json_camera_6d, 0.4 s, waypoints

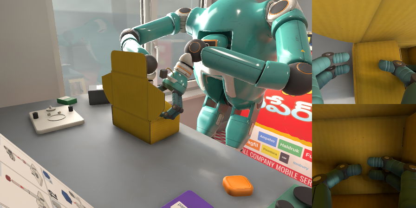R -61 81 829, -13 97 21, -70 -24 67, 9, tips 0 -12 127, 12 13 130, -12 15 126. L 1 30 685, -53 85 7, -59 -43 69, 48, tips 0 33 129, 12 -32 130, -12 -32 130. Base. Camera 344, 0 -95 -32
{"right": {"position": [-0.061, 0.081, 0.829], "rotation": [-0.700, 0.063, -0.711, -0.703, -0.237, 0.671], "gripper": 0.009, "thumb": [0.000, -0.012, 0.127], "index": [0.012, 0.013, 0.130], "middle": [-0.012, 0.015, 0.126]}, "left": {"position": [0.001, 0.030, 0.685], "rotation": [-0.611, -0.320, -0.724, -0.589, -0.428, 0.686], "gripper": 0.048, "thumb": [0.000, 0.033, 0.129], "index": [0.012, -0.032, 0.130], "middle": [-0.012, -0.032, 0.130]}, "base": [0.000, 0.000, 0.000]}

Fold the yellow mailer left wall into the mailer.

{"right": {"position": [-0.060, 0.091, 0.834], "rotation": [-0.700, 0.064, -0.711, -0.704, -0.230, 0.672], "gripper": 0.011, "thumb": [0.000, -0.013, 0.128], "index": [0.012, 0.013, 0.130], "middle": [-0.012, 0.015, 0.130]}, "left": {"position": [0.001, 0.059, 0.695], "rotation": [-0.588, -0.374, -0.717, -0.674, -0.264, 0.690], "gripper": 0.049, "thumb": [0.000, 0.034, 0.130], "index": [0.012, -0.032, 0.130], "middle": [-0.012, -0.032, 0.130]}, "base": [0.000, 0.000, 0.000]}
